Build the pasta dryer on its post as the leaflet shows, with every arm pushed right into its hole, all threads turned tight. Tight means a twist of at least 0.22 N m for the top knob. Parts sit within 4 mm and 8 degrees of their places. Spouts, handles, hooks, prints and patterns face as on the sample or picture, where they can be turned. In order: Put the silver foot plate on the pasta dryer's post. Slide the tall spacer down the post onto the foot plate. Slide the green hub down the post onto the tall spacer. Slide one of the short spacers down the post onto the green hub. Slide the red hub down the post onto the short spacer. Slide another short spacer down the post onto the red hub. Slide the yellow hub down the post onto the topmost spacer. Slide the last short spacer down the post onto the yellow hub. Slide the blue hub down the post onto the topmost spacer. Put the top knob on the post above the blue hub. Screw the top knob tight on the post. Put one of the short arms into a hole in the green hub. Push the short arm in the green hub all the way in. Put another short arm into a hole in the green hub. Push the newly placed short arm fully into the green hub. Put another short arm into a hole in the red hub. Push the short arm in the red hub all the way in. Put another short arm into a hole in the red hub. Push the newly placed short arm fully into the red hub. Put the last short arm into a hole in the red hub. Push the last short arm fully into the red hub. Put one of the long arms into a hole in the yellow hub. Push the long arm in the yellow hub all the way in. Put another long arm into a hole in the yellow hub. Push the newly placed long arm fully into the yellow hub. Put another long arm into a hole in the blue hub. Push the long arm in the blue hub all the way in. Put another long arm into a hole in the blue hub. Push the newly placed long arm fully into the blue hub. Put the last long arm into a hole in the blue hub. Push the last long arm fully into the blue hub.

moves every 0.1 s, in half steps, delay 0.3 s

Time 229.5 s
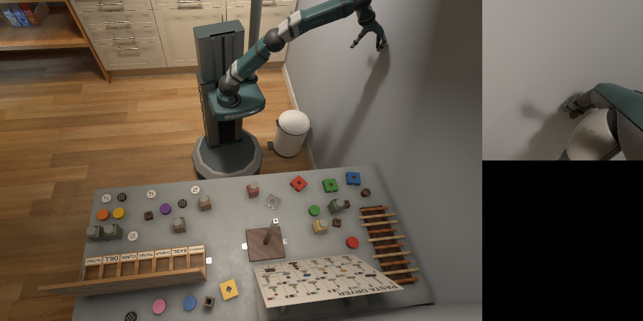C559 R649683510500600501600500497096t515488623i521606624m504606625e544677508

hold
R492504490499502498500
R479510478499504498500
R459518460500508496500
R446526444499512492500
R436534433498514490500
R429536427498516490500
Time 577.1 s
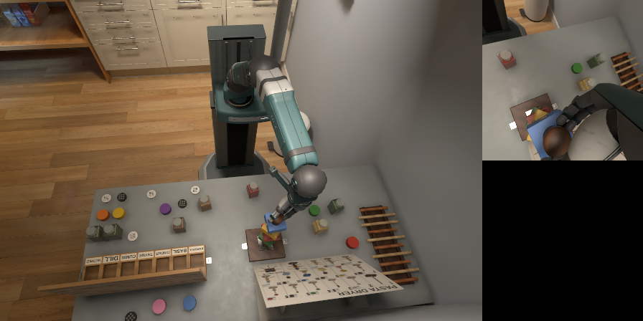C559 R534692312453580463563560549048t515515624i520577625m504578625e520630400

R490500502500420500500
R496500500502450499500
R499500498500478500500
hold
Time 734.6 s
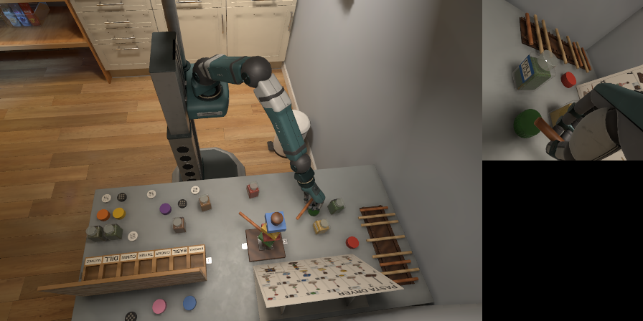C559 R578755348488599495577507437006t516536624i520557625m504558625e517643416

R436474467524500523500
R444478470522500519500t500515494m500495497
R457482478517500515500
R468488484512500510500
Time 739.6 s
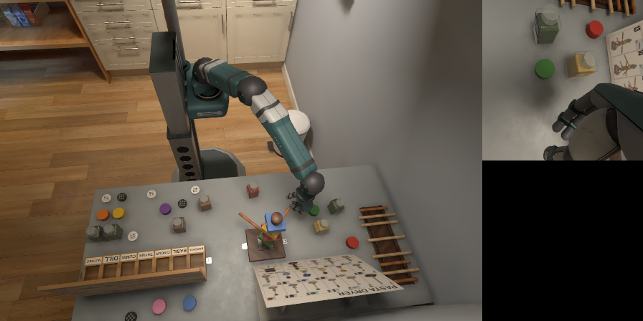C559 R558743346453580538562560450020t515529624i521564626m504564625e514654406

R485500482
R483500479500500500500
R479500474m499500500
R475500469
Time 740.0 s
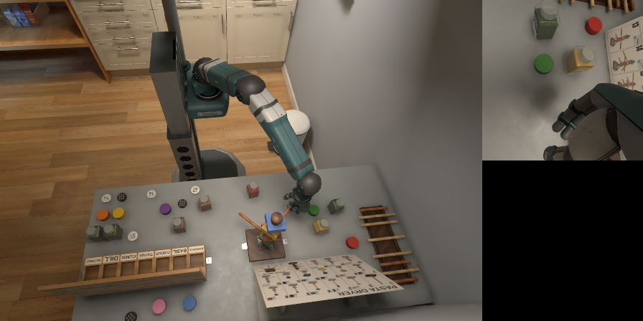C559 R555742345453580537562560450020t515529624i521564626m505564625e513653406

R472500466
R474500465
Rm494496499
R477500468m493493498
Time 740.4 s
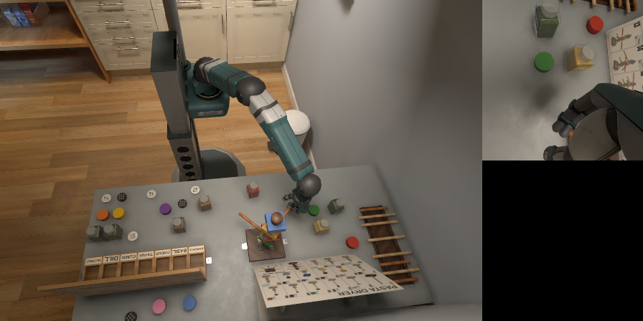C559 R554742344451579537563561452021t515529624i521564626m508566626e512654405

Rm492491498
R478502470m491490497
R486504475m491489497
R493506481m491488496
R498506488m492488496
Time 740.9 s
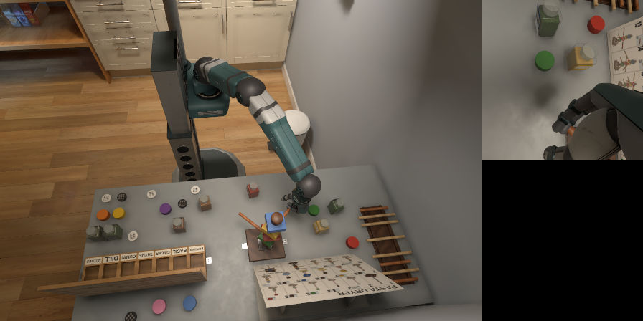C559 R553742344450579537563562453023t515529624i522564626m511570627e512655404

R499504492m494490496
R499502492
R497502493499504498500m496498499
R498500494m496502500
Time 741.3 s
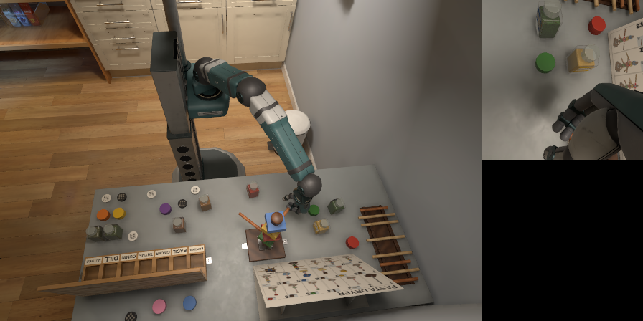C559 R555743344451579537563561453019t515529624i522564626m505562624e513655405

R499498498m497504501
R503494501m497506502
R508486503m498507503
R516472502m499507503
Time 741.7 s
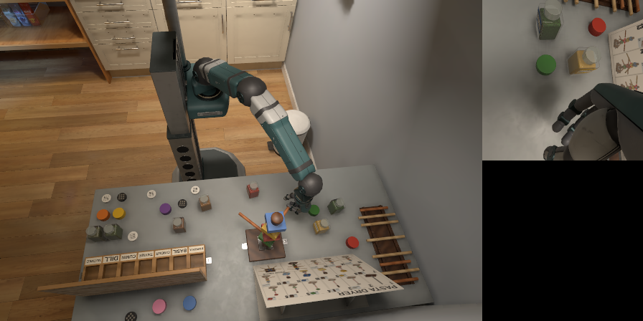C559 R556744345452579537563561452016t515529624i522564626m501556622e513655405

R519458499500500500500m500506502
R518456495500498500500m502503501
R515464494m503500500
R507480497m503499500
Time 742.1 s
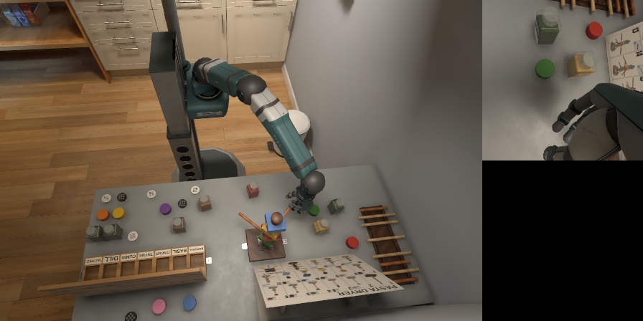C559 R558740346452580537563560451020t515529624i522564626m499564625e514653406

R502492499m503499500
hold
R497500499
hold
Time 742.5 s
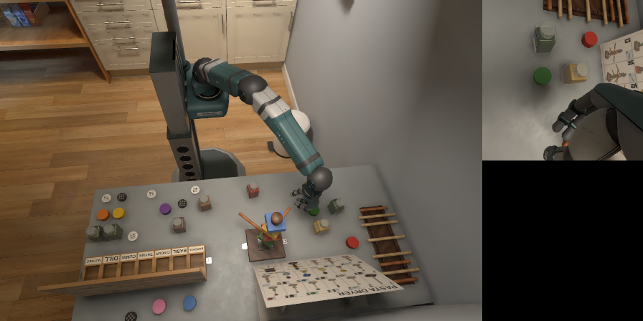C559 R561734345452580537563561452020t515529624i522564626m503565625e515654407

R499500498
R499500515500496500500t500501500i500499500m500499500
R499504541500490500500
R499506565500482500500
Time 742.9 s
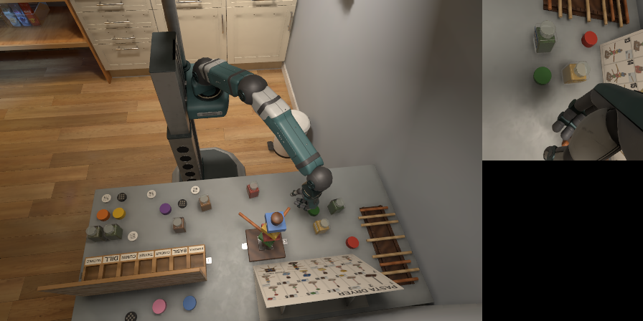C559 R561734345452580537563561452020t515529624i522564626m504564625e515654407

R499506575500478500500
R499508586500474500500
R498510601500470500500
R499510614500466500500
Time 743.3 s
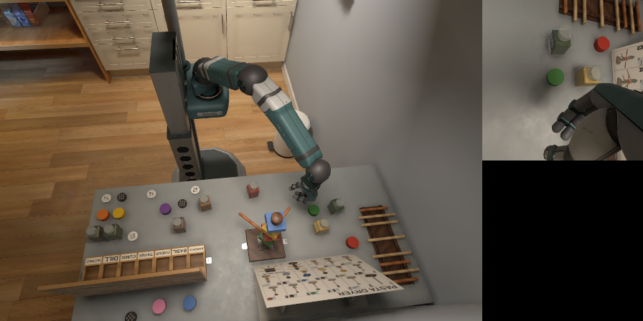C559 R560735354449580533567560457019t515530624i521563626m504564625e514647411

R498510617501464502500
R495510615501462502500
R496510613501462502500
R498510612501462502500
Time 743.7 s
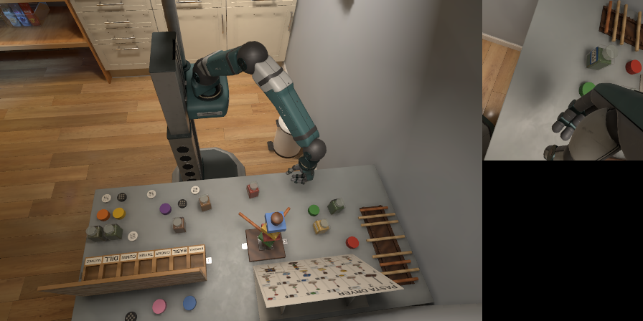C559 R560737374443580520575560473018t515530624i521563625m504564625e514634422

R497510608501462502500
R495510605501462502500
R496510600500462500500
R497510598500462500500
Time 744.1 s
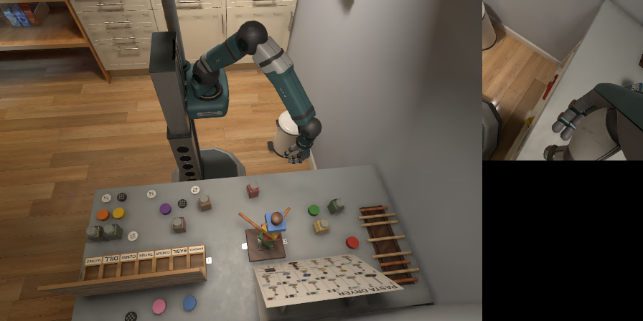C559 R559739397439579504579561495018t515530624i521563625m504564625e513625434

R496508596501462502500
R495508594501462502500
R497508591501462502500
R495508588500462500500
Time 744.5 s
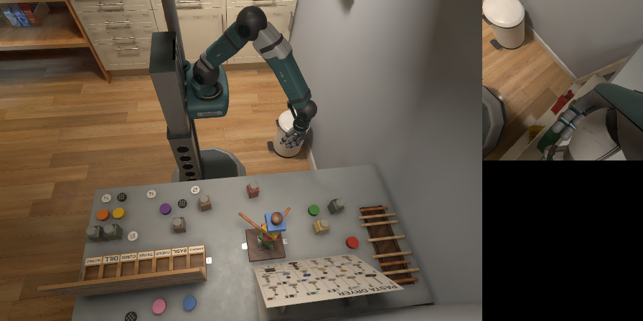C559 R558741417441580488578561517018t515530624i521563625m504564625e512620445

R494508586500462500500
R496508583500462500500
R496508583501462502500
R495508581501462502500
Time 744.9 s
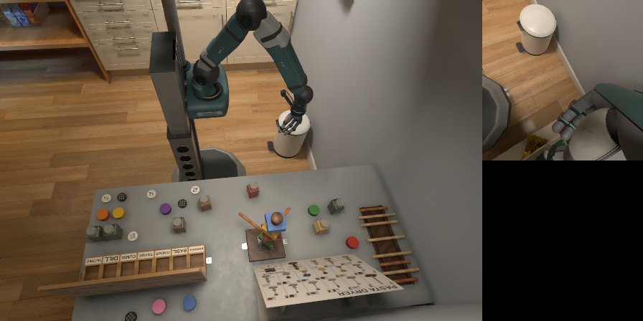C559 R557743435446579472570561538018t515530624i521563625m504564625e512617454

R494508579500462500500
R493508578500462500500
R493508576500462500500
R495508575501462502500
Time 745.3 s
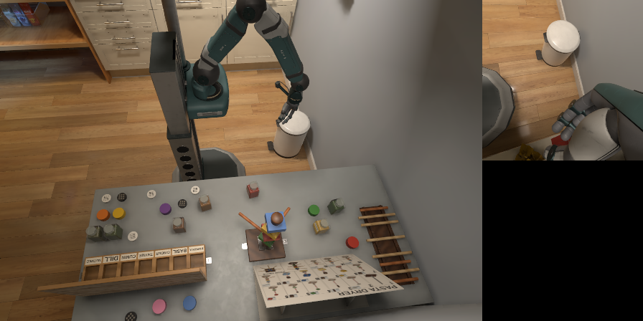C559 R557744452455579458556561556018t515530624i521563625m504564625e512616462

R495508577500460500500
R495508577500460500500
R493508576500462500500
R493508576500462500500
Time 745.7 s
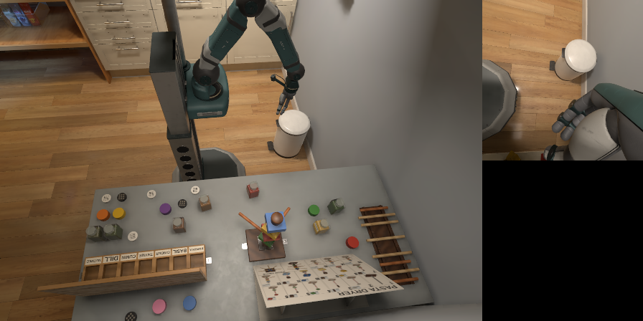C559 R556746467468579448539561569018t515530624i521563625m504564625e512616470

R493508576500462500500
R495506575501462502500
R493508576501462502500
R494508573500464500500
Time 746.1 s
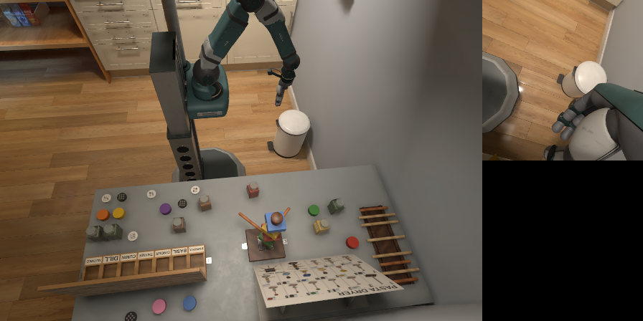C559 R555747481482579442521561577018t515530624i521563625m504564625e512616478

R495506564500468500500
R496506555500472500500
R497504548500476500500
R496504546500478500500
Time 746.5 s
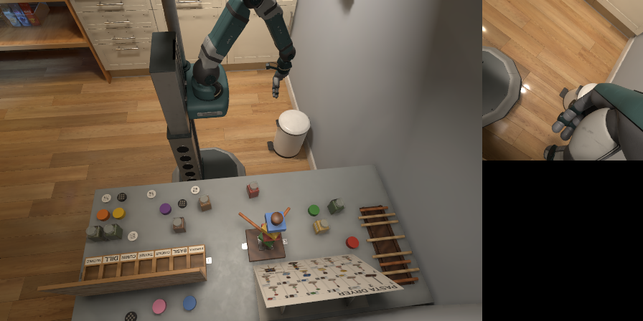C559 R554749499499579439497561579018t515530624i521563625m504564625e512618487

R496504546500478500500
R497504536500484500500
R500502517500492500500
hold
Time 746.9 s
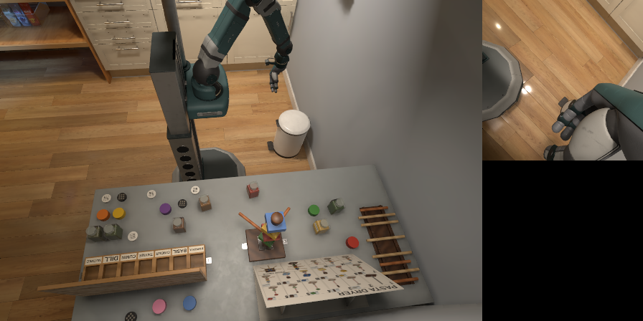C559 R554750509509579440483561577018t515530624i521563625m504564625e512619493

hold
hold
B503500500
B512500500
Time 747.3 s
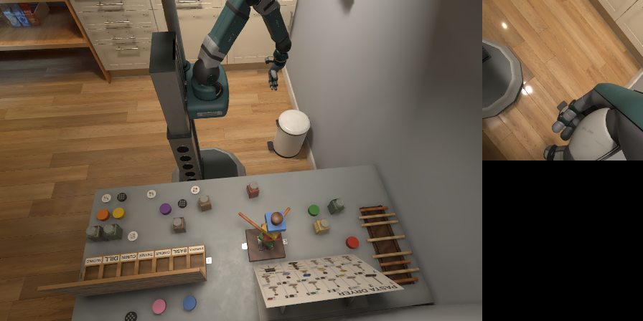C559 R554750513513579440478561576018t515530624i521563625m504564625e512620496

B526500499
B540500499
B552500498
B560500498
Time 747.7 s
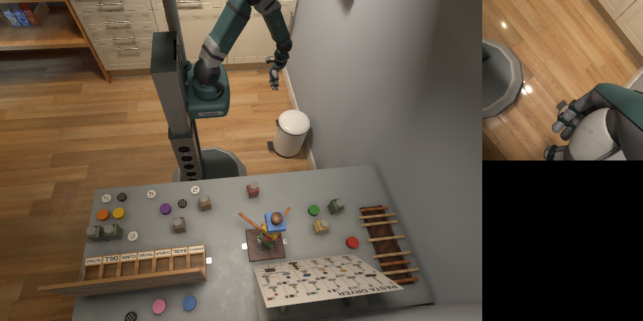C559 R556750513513579440478561576018t515530624i521563625m504564625e514620496

B565500498
B566500498
B564500498
B558500498
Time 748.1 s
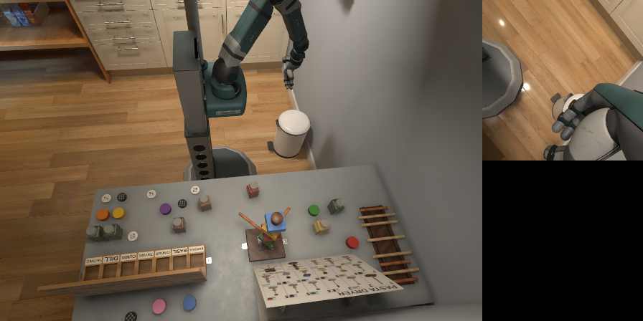C559 R578750515513579440479561576018t515530624i521563625m504564625e533620498

B549500499
B538500499
B525500499
B511500499
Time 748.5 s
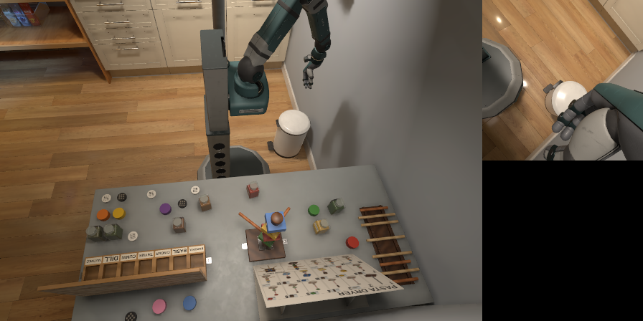C559 R604750517512579440479561576018t515530624i521563625m504564625e559620500

B502500497
R496498500 B499500491
B500500483
B500500475
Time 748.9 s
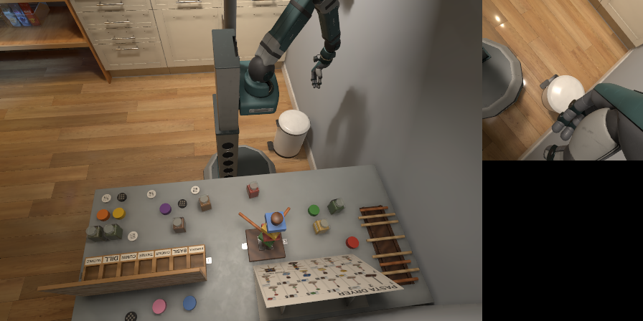C559 R613751518512579440479561577018t515530624i521563625m504564625e571620501

B500500468
B500500462
R499500498 B500500455
B500500449
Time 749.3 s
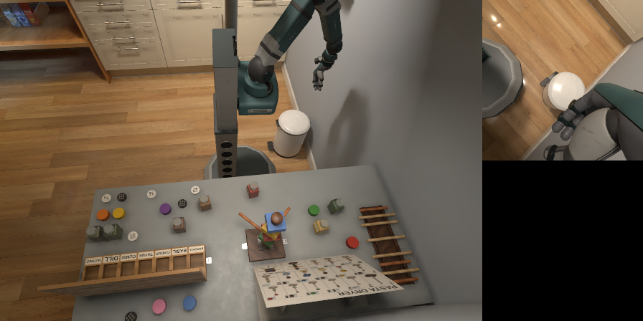C559 R615750513509579440483561578018t515530624i521563625m504564625e572620499

B500500443
B500500438
B500500433
R501500497 B500500428
